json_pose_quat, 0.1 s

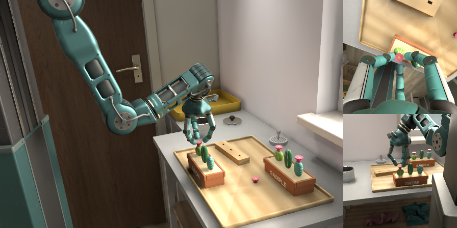R 391 207 119, 0 0 -100, 23 -97 0, 26, tips 0 -21 152, 18 10 152, -19 11 153. Base. Camera 374 -842 595, -6 94 -34, 100 3 -9
{"arm": {"position": [0.391, 0.207, 0.119], "rotation": [0.001, -0.993, -0.116, -0.002], "gripper": 0.026, "thumb": [0.000, -0.021, 0.152], "index": [0.018, 0.010, 0.152], "middle": [-0.019, 0.011, 0.153]}, "base": [0.000, 0.000, 0.000]}

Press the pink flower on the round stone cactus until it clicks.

{"arm": {"position": [0.390, 0.207, 0.119], "gripper": 0.018, "thumb": [0.000, -0.017, 0.153], "index": [0.015, 0.008, 0.153], "middle": [-0.014, 0.008, 0.153]}}
